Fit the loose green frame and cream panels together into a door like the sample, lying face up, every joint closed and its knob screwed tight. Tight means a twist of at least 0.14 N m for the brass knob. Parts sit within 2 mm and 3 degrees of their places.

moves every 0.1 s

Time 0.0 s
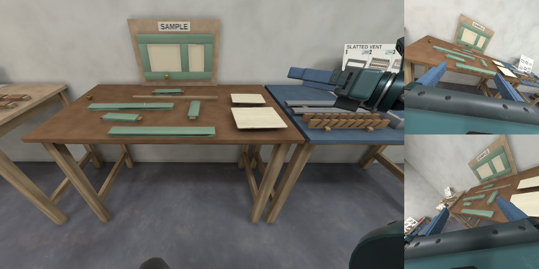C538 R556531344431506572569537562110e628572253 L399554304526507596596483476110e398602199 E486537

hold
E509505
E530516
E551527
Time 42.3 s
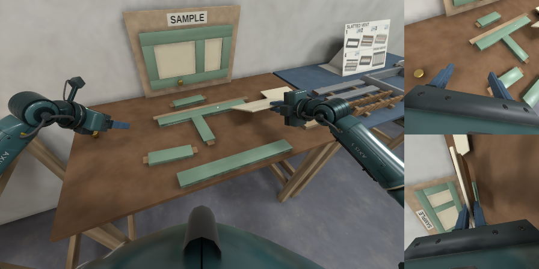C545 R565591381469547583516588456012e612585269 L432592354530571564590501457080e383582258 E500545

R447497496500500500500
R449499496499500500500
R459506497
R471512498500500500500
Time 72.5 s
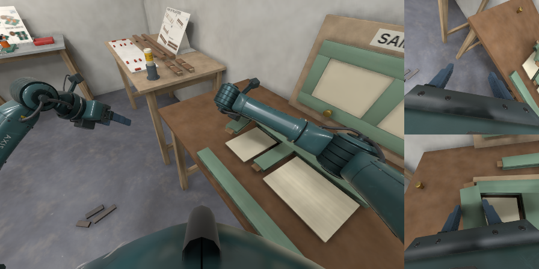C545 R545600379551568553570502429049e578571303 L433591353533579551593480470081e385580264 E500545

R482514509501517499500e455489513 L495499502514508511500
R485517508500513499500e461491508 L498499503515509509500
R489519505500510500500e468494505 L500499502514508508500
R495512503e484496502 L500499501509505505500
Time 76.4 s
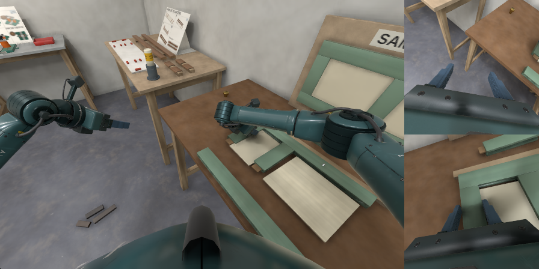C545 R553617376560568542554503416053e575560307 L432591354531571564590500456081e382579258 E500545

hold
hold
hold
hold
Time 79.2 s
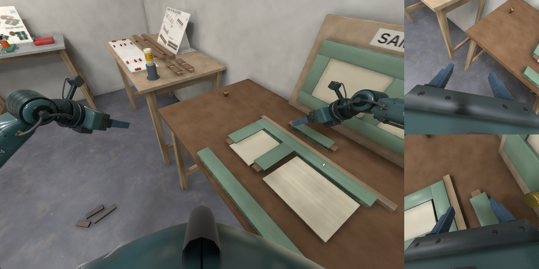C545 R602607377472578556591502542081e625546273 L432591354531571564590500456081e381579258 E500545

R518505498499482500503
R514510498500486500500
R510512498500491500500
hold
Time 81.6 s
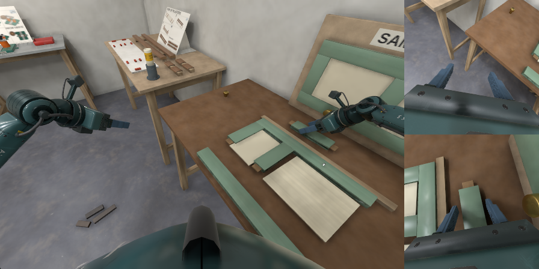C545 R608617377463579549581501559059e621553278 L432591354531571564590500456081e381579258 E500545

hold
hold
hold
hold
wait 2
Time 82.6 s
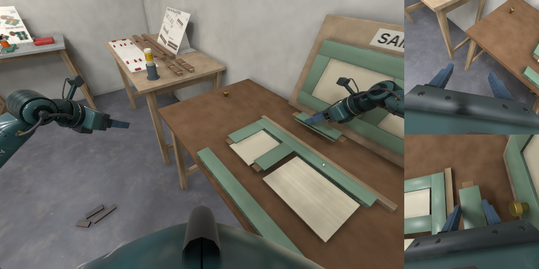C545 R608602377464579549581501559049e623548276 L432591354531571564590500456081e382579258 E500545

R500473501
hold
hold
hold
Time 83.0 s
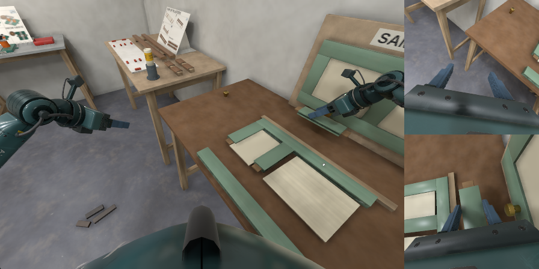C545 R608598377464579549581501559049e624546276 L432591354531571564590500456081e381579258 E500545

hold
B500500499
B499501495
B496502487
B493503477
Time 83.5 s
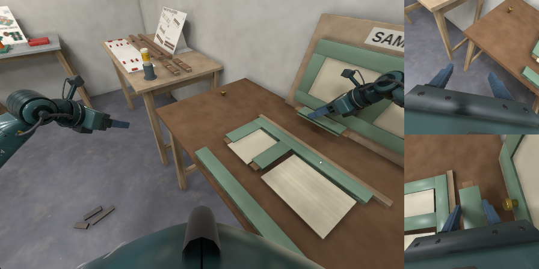C545 R608598377464579549581501559049e624546277 L432591354531571564590500456081e381579257 E500545

B491505467
B489507458
B487508451
B484509443
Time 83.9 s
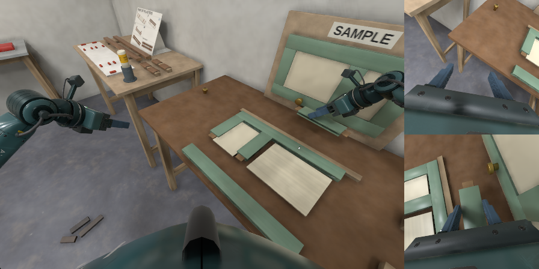C545 R608598377464579549581501559049e623546279 L432591354531571564590500456081e381579256 E500545

B483510436
B481511430
B480512426
B479513422
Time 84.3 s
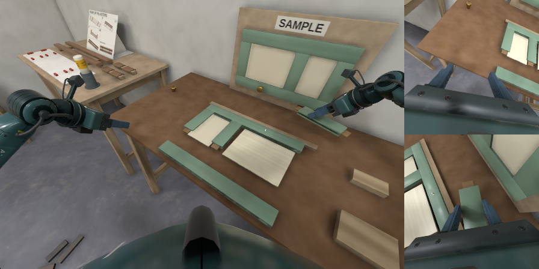C545 R608598377464579549581501559049e623546280 L432591354530571564590500456081e381579256 E500545

B479513419
B478513417
B478513418
B479514419
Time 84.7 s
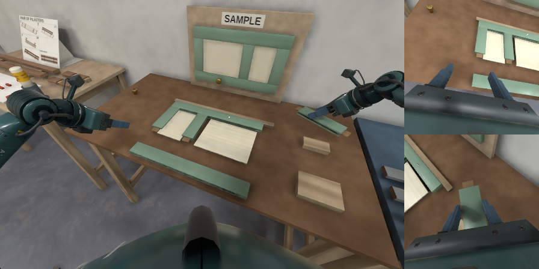C545 R608598377464579549581501559049e623546281 L432591354530571564590501456081e381579256 E500545

B479513420
B480512424
B481511428
B482511434
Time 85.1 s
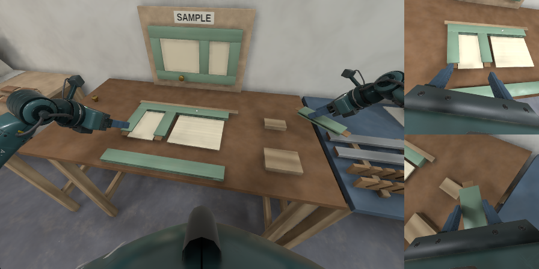C545 R608598377464579549581501559049e623546280 L432591354530571564590501456081e381579256 E500545

B484510441
B486508448
B488507456
B490505464
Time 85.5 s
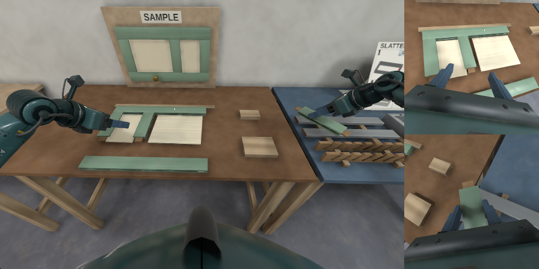C545 R608598377464579549581501559049e623546278 L432591354530571564590501456081e381579257 E500545

B493504473
B496502483
B498501493
hold
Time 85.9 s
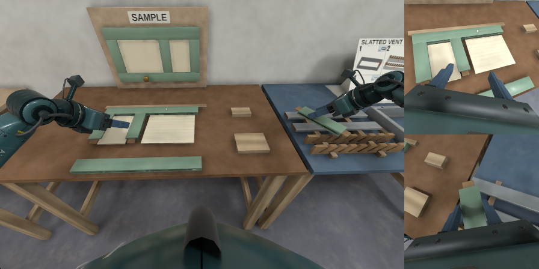C545 R608598377464579549581501559049e624546276 L432591354531571564590501456081e381579258 E500545

hold
hold
hold
R478501502500503500500
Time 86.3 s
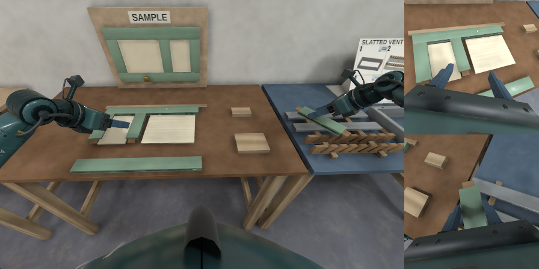C545 R608598377464579549581501558049e624546276 L432591354531571564590500456081e381579258 E500545

R457502505500507500500
R446503507500508500500
R448503506500508500500
R447503505500508500500
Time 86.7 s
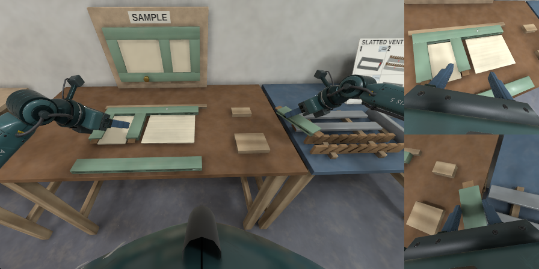C545 R586600380470579553587501549049e622544278 L432591354531571564590500456081e381579258 E500545

R448502506500508500500
R447503506500508500500
R448503506500509501500e481493522
R448503505500509501500e476492525
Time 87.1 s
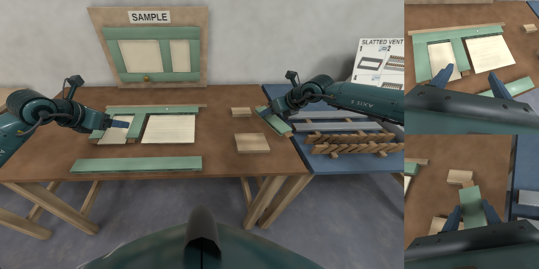C545 R563601382477579557593501537049e615542287 L432591354531571564590501456081e381579258 E500545

R449502505500508500500e474496526
R449503505500508500500
R448503506500509500500
R448503506500509500500
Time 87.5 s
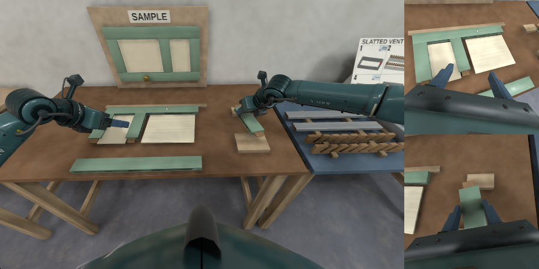C545 R541602385484579559597501526049e603541298 L432590354531571564590500456081e381579258 E500545

R449503505500508500500
R449503505500508500500
R449503505500508500500e452502520
R448502505500508500500
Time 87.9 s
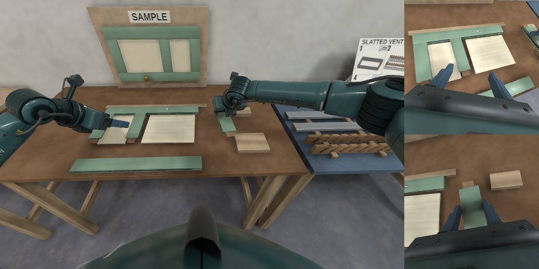C545 R519604387491579560599501514049e584543307 L432590354530571564590501456081e381579258 E500545

R450503505500508500500
R460510503500507500500
R471514502500504500500
R486510501501502500500
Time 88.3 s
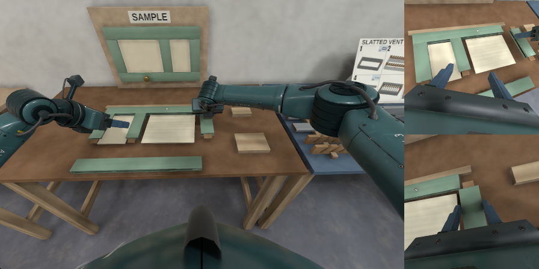C545 R503608388496579561600501505049e565547311 L432591354531571564590500456081e382579258 E500545

R496503500
R500500500
hold
hold
hold
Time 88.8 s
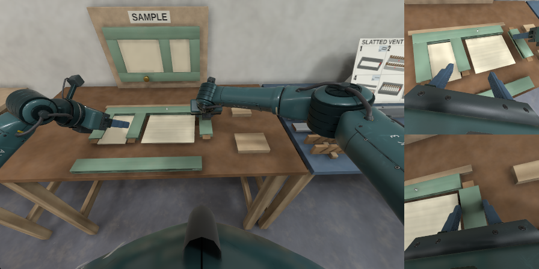C545 R503608388496579561600501505049e564547311 L432591354531571564590500456081e381579258 E500545

R497509496500501500500
R493518492
R493520493499501500500
R495515497
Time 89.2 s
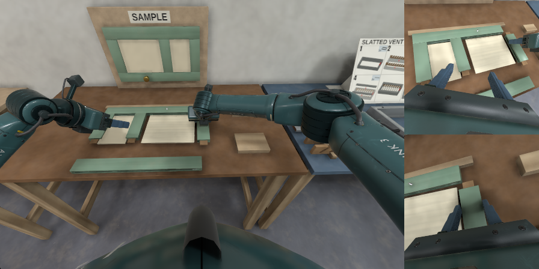C545 R501615386497579561600501503049e562550311 L432591354531571564590500456081e382579258 E500545

R494510500
R491506501
R488502501
R486501500
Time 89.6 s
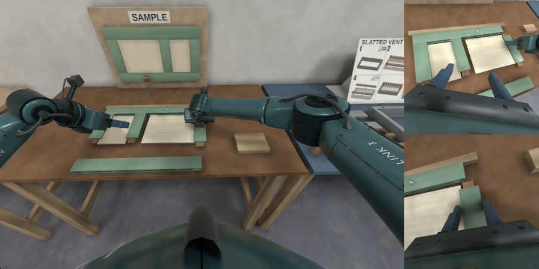C545 R497617387497579561600501503049e557552311 L432591354531571564590501456081e381579258 E500545

R484501500
R484501500
R487501500
R490501500
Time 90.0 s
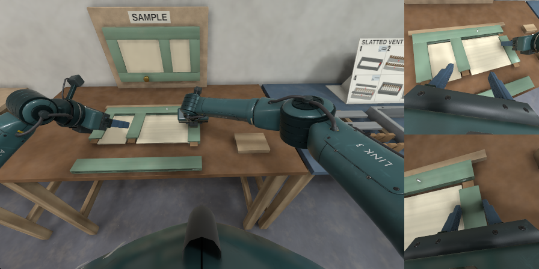C545 R491617387497579561600501503049e551553310 L432591354531571564590501456081e381579258 E500545

R494501500
hold
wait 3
R499501504
R499501508
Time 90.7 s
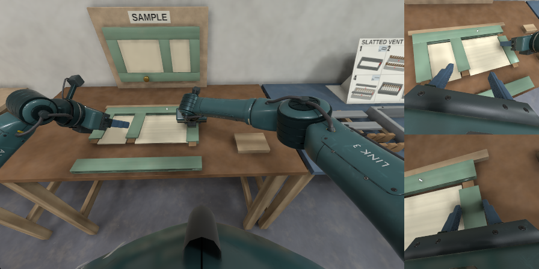C545 R490617387497579561600501504049e549554310 L432590354531571564590501456081e381579258 E500545

R500501510
R500501509
R501501510
R501501510
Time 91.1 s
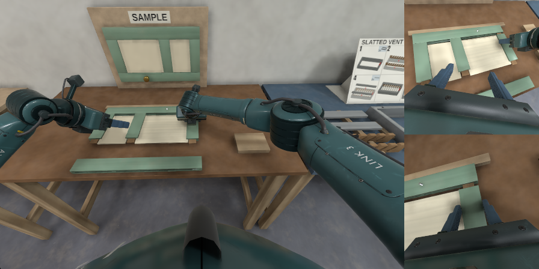C545 R490617391497580560600501504049e546555309 L432590354531571564590501456081e381579258 E500545

R501501512
R501500515
R501500512
hold
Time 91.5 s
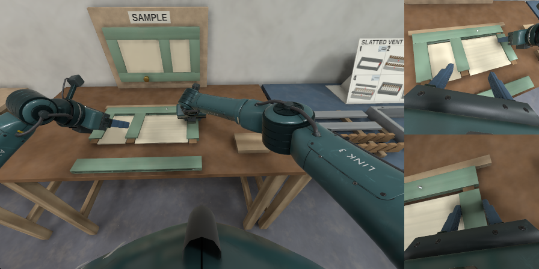C545 R490617393497581559600501504050e542556309 L432590354531571564590501456081e381579258 E500545

R501499507503500501500
hold
hold
R501499502
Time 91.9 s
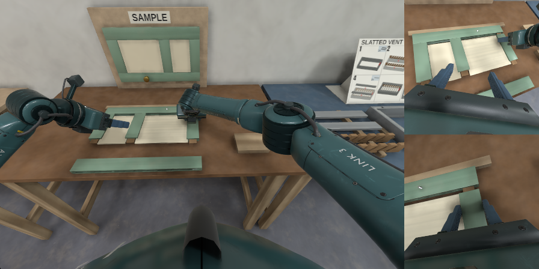C545 R490617393497580560600501504050e543556309 L432590354531571564590501456081e381579258 E500545

R501499497
R501499493
R501499490
hold
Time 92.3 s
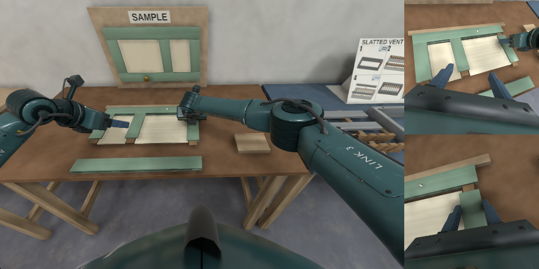C545 R490617390497579561600501504050e547555309 L432591354531571564590500456081e381579258 E500545

R500500498
hold
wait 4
R499500500
hold
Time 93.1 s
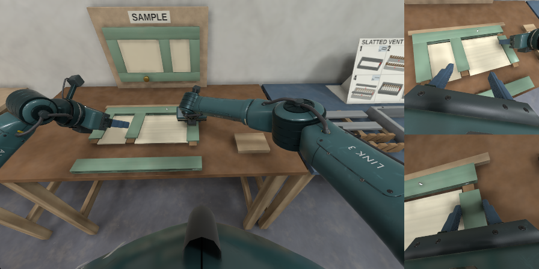C545 R490617390497579561600501503050e547554309 L432591354531571564590500456081e381579258 E500545

hold
R501501500500501500500
R502501501
R502501505
R502501509
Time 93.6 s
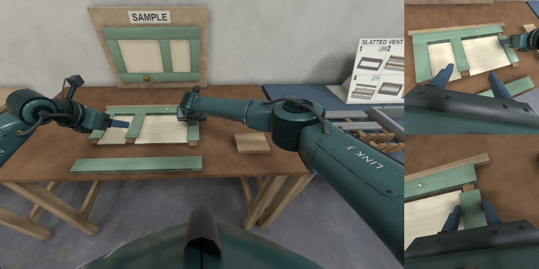C545 R491617391498579561600501502050e547555309 L432591354531571564590500456081e381579258 E500545

R500501510
R500501510
R500501506
hold
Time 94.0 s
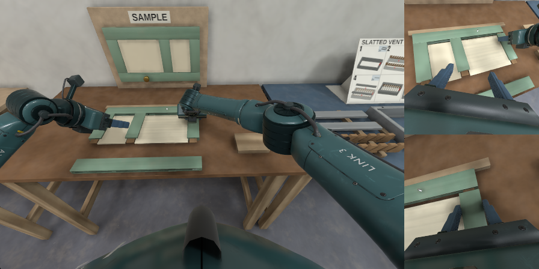C545 R490617394497579561600501503050e543556308 L432591354531571564590500456081e382579258 E500545

hold
R500501504
R500501506
R500501506
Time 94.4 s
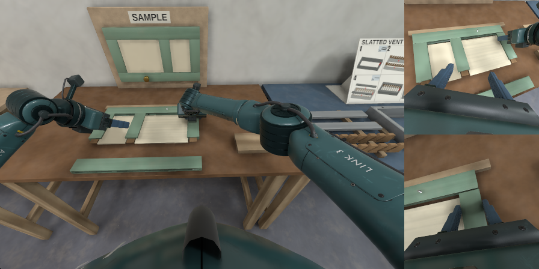C545 R490617396498579561600501503050e541556308 L432591354531571564590500456081e381579258 E500545

R501501506
hold
R501501504
hold
hold
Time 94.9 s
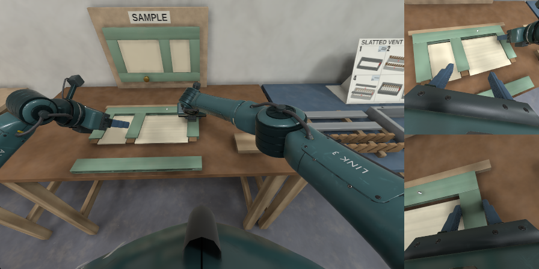C545 R490617396498580560600501502050e539556307 L432590354531571564590501456081e381579258 E500545

R501501504501500500517
hold
hold
hold
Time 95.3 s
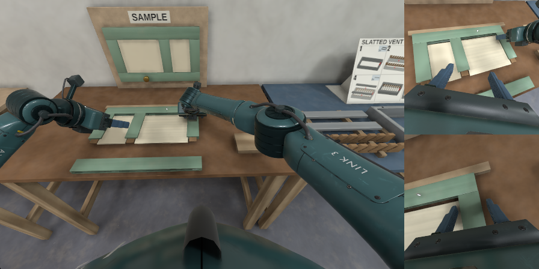C545 R491617397498579561600501502066e538557307 L432591354531571564590500456081e381579258 E500545

R500493500 L504499498500504500500
R502479499 L510497493500512500500
R511471495501499500500 L514496490499516500500
R523477488501497500500 L515496489499517500500
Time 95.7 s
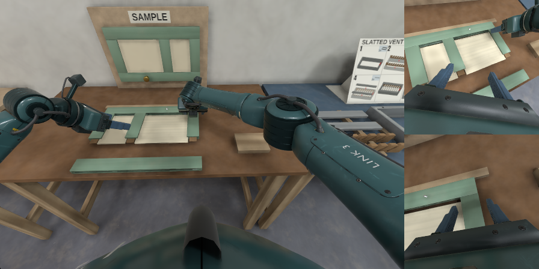C545 R492610396497579562600501503067e546552310 L436590351539571558583500444081e381578258 E500545

R534486483501495500503 L515497489499517501500
R541490479502493500500e566481501 L515496489499518501500
R546490475502493500504e570482493 L515496488499519501500
R548490473502493501500e568486487 L516496488499519500500
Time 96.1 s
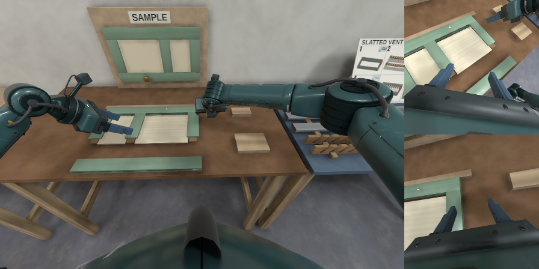C545 R509605387492577564599500512072e573545310 L442588347552572545565500424081e381577260 E500545

R548490474502493501500 L516497488499518500503
R547491475501493500500 L515496488499518501500
R547491474501493500503 L514496487500519501500
R548490474502492500500 L514496487500519501500
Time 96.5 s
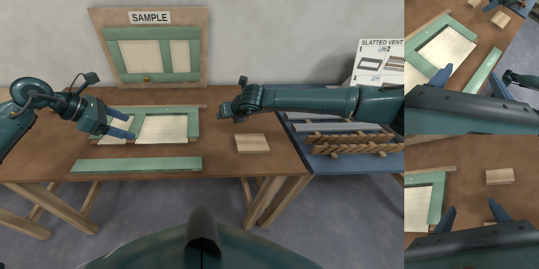C545 R529600376485575565598501522075e598541301 L449587341562573529542500409084e383577264 E500545

R548490474502492501500e550492463 L514496487499518501500e503500507
R548490474502493501500e547491459 L515496487499519501500e509502515
R547491474502493501504e543494455 L514497487499519501500
R548491474502493501500e539496451 L514496488499519501500
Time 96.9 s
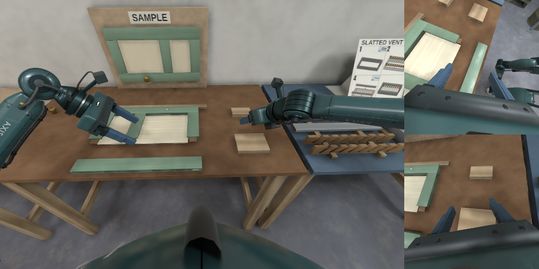C545 R549596365477572566595501533079e619538283 L455586335566574510515500401084e387577270 E500545

R547490474502493501500 L512496489500516501500
R547490474502493501500 L507498493500509500500
R540491478502493501500
R523495488
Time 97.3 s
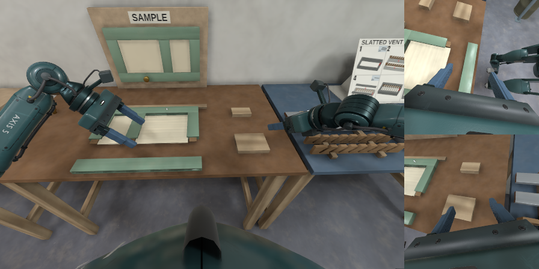C545 R568592355469569565591501542079e631538261 L458584333566575500501500400084e389577274 E500545

R507498497
hold
hold
hold
